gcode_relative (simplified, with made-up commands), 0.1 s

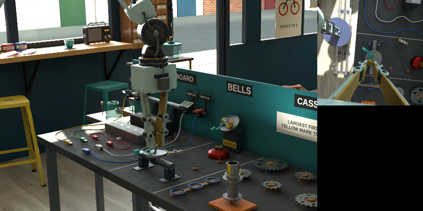R 606 -269 122, 0 0 -100, 100 -3 0, 22. Camera -331 -1554 616, 58 78 -23, 80 -60 -3

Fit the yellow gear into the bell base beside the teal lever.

G91 G1 X0.4 Y0.2 Z-2.0 A0.0 B0.0 C0.0 S13.6
